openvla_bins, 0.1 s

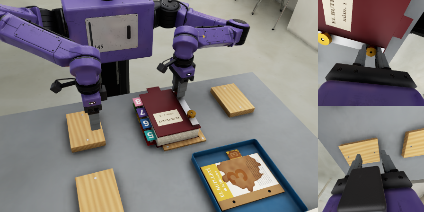R -204 39 853, -6 73 68, 33 66 -68, 58. L 72 -57 1011, -6 73 68, -42 -64 65, 29. Base. Camera 726, 6 -73 -68

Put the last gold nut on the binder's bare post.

128 128 128 128 128 128 158 128 128 128 130 98 100 108 128 128 128
